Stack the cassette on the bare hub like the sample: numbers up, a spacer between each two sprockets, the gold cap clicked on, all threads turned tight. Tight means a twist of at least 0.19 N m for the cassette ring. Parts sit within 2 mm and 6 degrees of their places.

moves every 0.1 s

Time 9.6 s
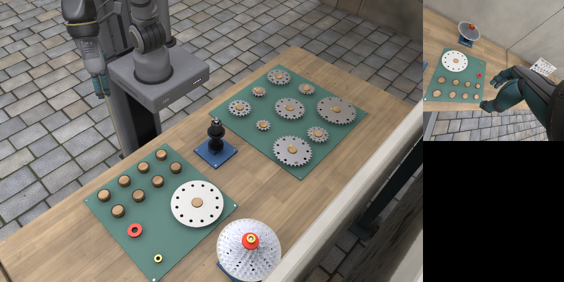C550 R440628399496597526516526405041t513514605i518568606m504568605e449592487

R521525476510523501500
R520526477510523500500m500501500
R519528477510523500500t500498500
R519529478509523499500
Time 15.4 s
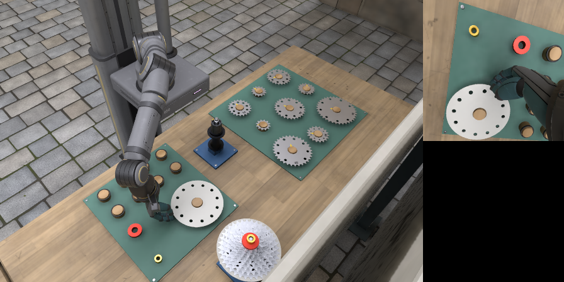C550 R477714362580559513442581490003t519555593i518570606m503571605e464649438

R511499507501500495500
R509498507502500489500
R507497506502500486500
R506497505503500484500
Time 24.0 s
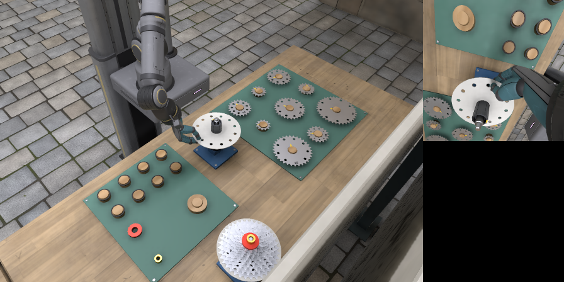C550 R495693417590540519460592496000t516554594i517560605m503561606e462608478

Rt495474510m501500499
Rt495469511i503500501
Rt497476505i501501500
Rt498488501i499500499
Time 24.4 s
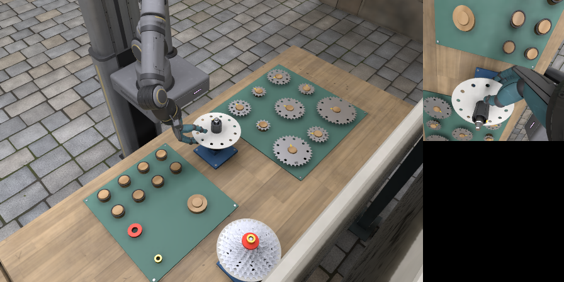C550 R495693417590540519460592496025t511523606i520560606m504561605e462608478

Rt500498499
Rt500504499m499500501
Rt501504499
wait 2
R497500498
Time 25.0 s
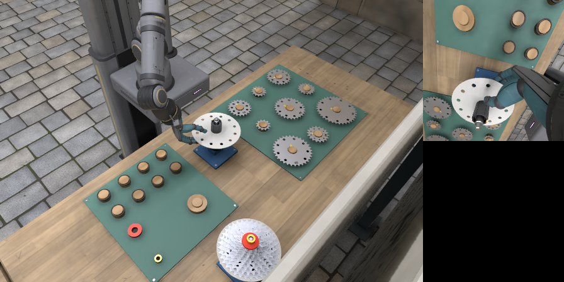C550 R495693417590540519460592496022t511525604i518560605m503561606e462608478

R494501497
R490501495
R486501494
R484501493
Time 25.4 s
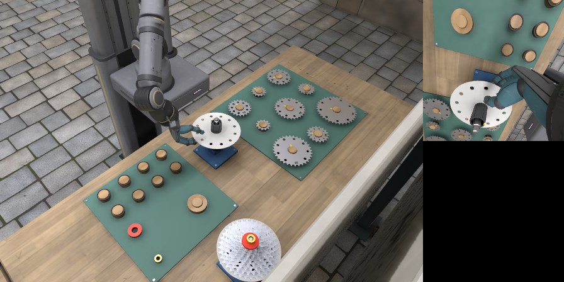C550 R493694417590540519460592496022t511526604i518560605m503561606e462609477

R483500493
R485498493
R487496495
Rt500499500
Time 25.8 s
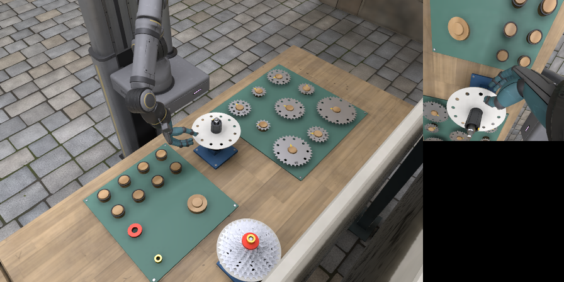C550 R488693414590540519460592496022t511526604i518560605m503561606e461609475

R496498498
hold
hold
hold
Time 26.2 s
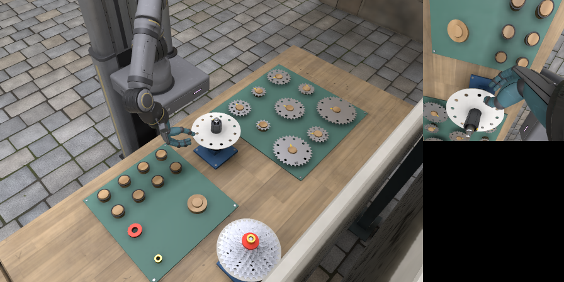C550 R486693414590540519460592496023t511525604i518560605m503561606e461609475

R495494499t502493500i500501500
R489487498500500501500t502487500i500507500m500506499
R480476496t501486500i500509500m500508499
R475466496m500507500
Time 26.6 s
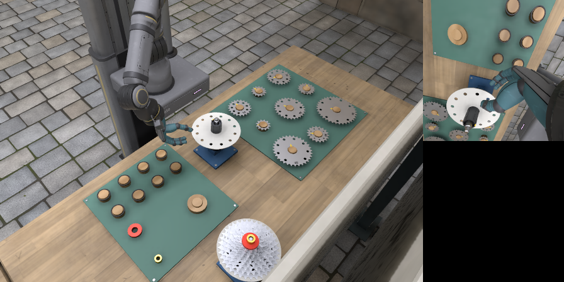C550 R483689413589540519460591496038t513515604i518565605m503565605e460609476

R477458498499500501500
R485455501499500502500
R500457506
R517463511500500502500
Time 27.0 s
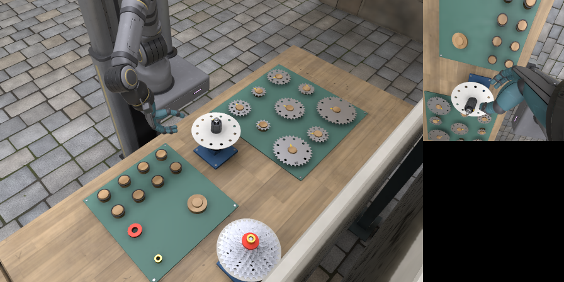C550 R478676413589542519458591496046t512510604i518569605m503569605e455606482

R536471517500500502500
R552479522499500502500
R562488524499500502500
R567494525499501502500
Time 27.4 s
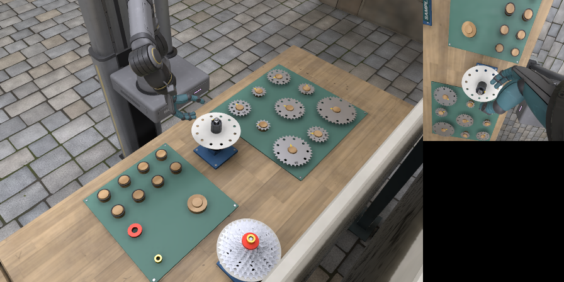C550 R495668421588545518455589495046t512510604i518569605m503569605e450604490

R568500525499501502500
R569503525499501502500
R568507524499500503500
R569509524499500503500
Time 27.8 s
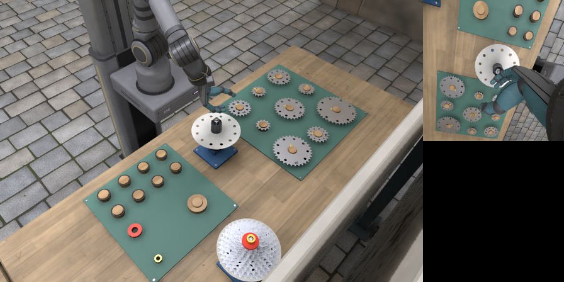C550 R517669429586548517452588494046t512510604i518569605m503569605e451604492

R568511523
R568512523499500502500
R568514523499501502500
R568515523499501502500
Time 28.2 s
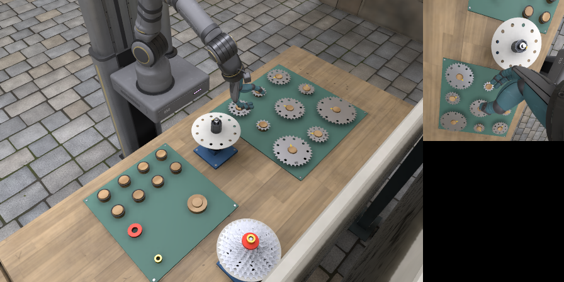C550 R540673436585551516450586493046t512510604i518569605m503569605e460605489

R567517523499501502500
R567518523499500502500
R566520522499500502500e547518497
R566521522499500502500
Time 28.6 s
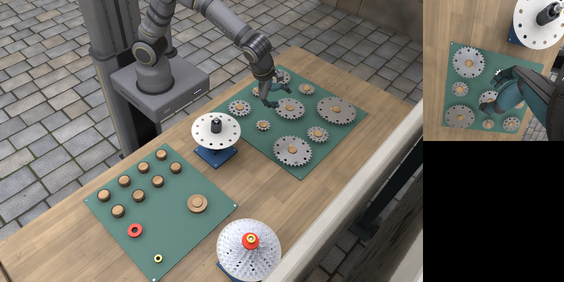C550 R559678443583553516447585493046t512510604i518569605m503569605e474610486

R565523521498501502500
R565524521498501503500
R564526521
R563528520499500502500
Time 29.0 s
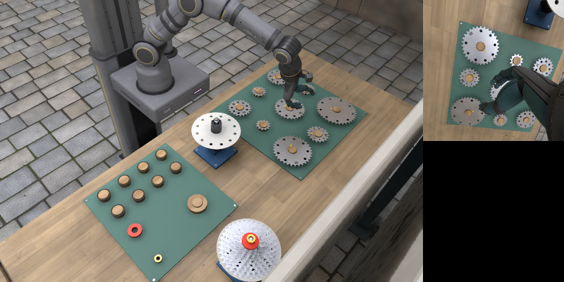C550 R583687451581556514444583491046t512510604i518569605m503569605e490620486

R562531520499500502500
R559534518499500502500
R551535516
R540535512499501501500
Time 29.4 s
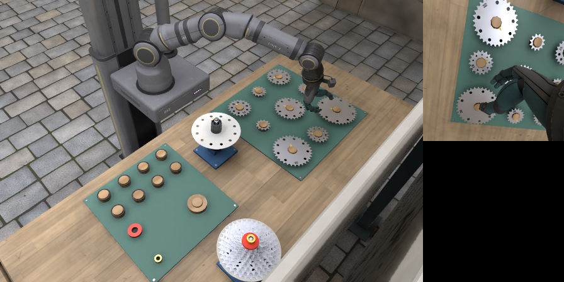C550 R602699457580559513442581491046t512510604i518569605m503569605e506639485

R526531508
R515525504
R506515501
hold
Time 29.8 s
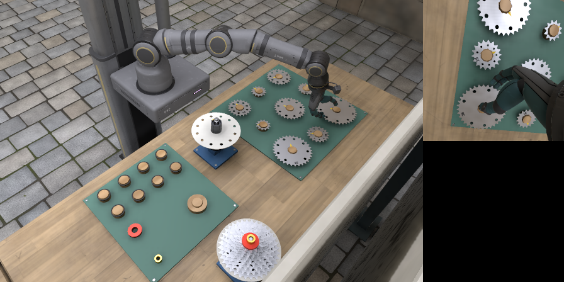C550 R607706458579559512441580491046t512510604i518569605m503569605e511653483

R500501499
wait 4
R499499499
R498498499
hold
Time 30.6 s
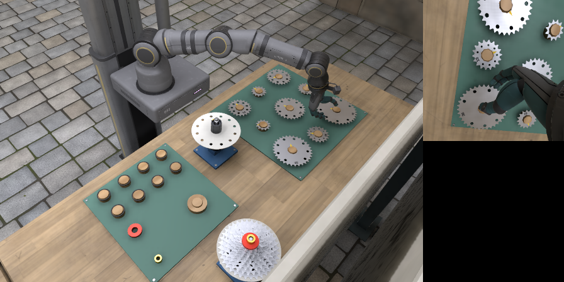C550 R608707458580559512442581490046t512510604i518569605m503569605e511654483

hold
R499499499
hold
hold
Rt502514501i500502501m500502500
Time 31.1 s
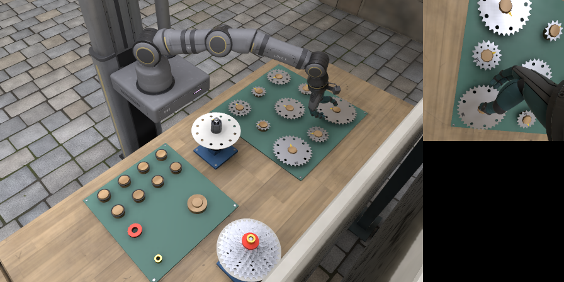C550 R607707458580559512442581490046t512510604i518569605m503569605e511653483

Rt502518501
Rt504528494
Rt504529491
Rt504527489
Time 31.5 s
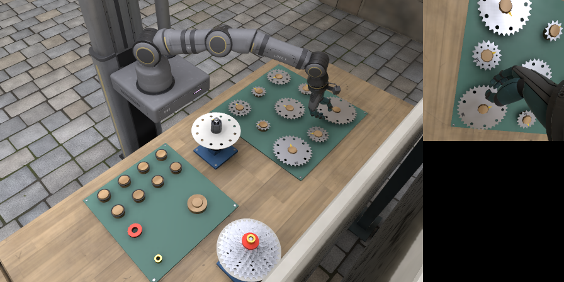C550 R607707458580559512442581490018t516540599i518571606m503571605e511653483

Rt504521491
hold
Rt501507496i500500499
hold
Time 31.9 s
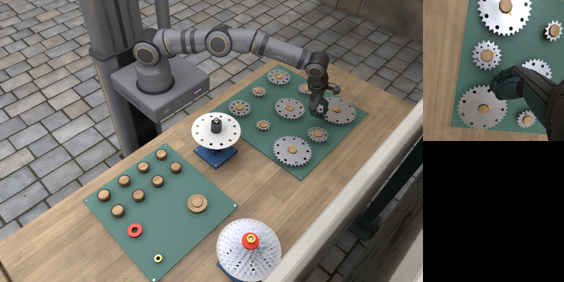C550 R607707458580559512442581490002t519556592i518571605m503571605e511653483

Rt500501499
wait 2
R501507500
R502514501
R503519502
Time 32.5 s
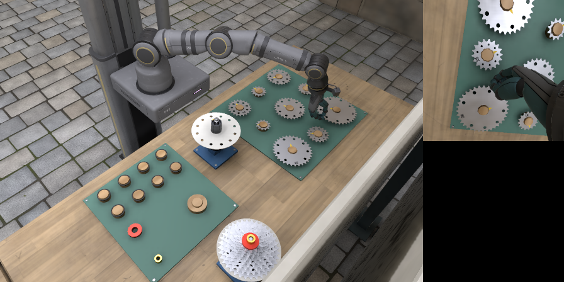C550 R608709458580559512442581490001t519557591i518571605m503571605e511654483

R502519502
R503515502
R504510503
R506505504
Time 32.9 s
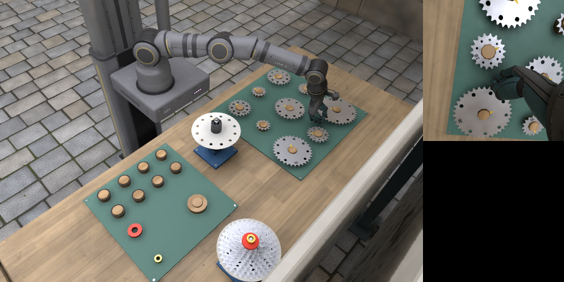C550 R609714459580559512442581490001t519557591i518571605m503571605e512659483

R508501506501500498500e502531494
R509500507501500495500e501502502
R508498507502500491500m501499500e499472510
R507496507502499487500e496454514
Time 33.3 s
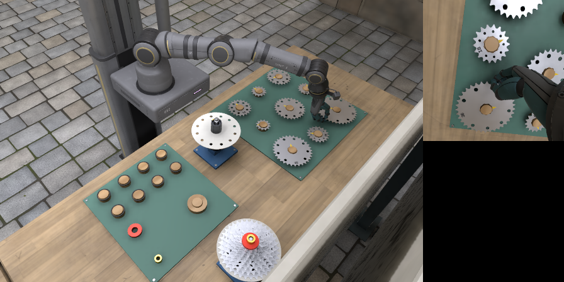C550 R612714461582556513445583491002t519557591i518571605m503571605e512662483

R504496507503500485500i499500501
R502497505502500487500i499499501
hold
Ri499497501m499500500
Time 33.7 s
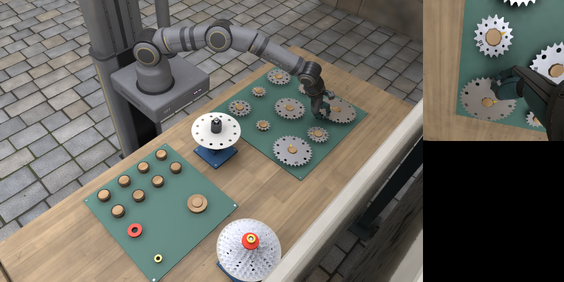C550 R613713463589542514458591493001t519557591i517571606m504571605e510650486

Ri500497500
Ri500498499
Ri501501498
Ri501492499m500492500
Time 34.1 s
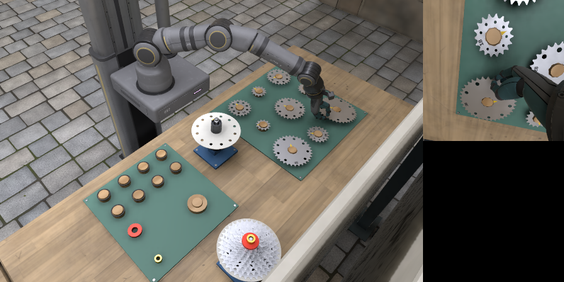C550 R614713464589542515458591493001t519557591i518569605m503571605e510649486

Ri501487500m500489500
Ri501489501
Ri501490500m500492499
Rt499502498i500489499m501490498
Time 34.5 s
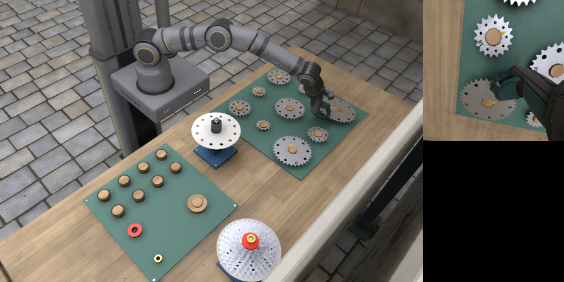C550 R613713463589542514458591493000t519554593i519561606m503562606e510649486

Rt499504497i499488499m501490498
Rt498506496
Rt498508496
Ri499491498m500493498
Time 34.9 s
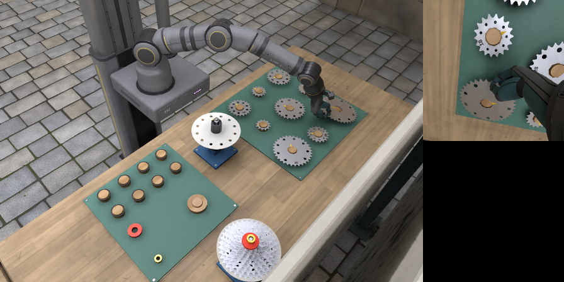C550 R614713464589543514458590493000t518553594i519560607m504560606e510650486

Rt499508495
hold
hold
R499496499
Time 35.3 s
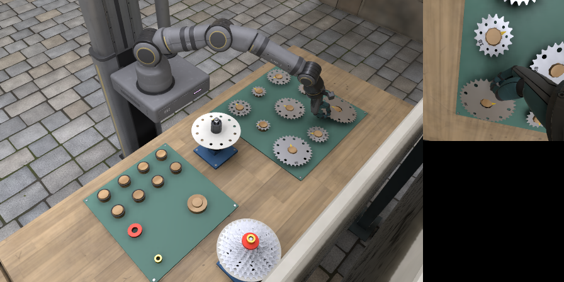C550 R614713464589543514458590493000t518554594i518560607m503560606e510650486

R499492499501500499500
R499488499501500495500
R498484499502500491500
R497481499502500488500
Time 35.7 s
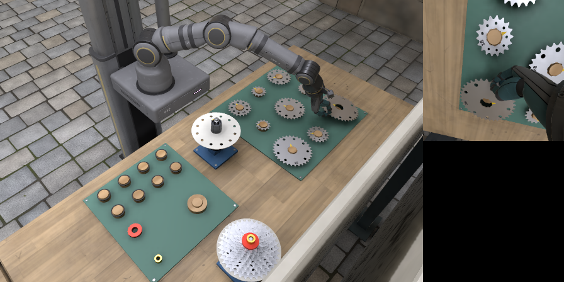C550 R614710463592537515463593494000t518554594i518560607m503561607e509646486

R497479499502500487500
R497484499502500491500
hold
R498497500501500498500
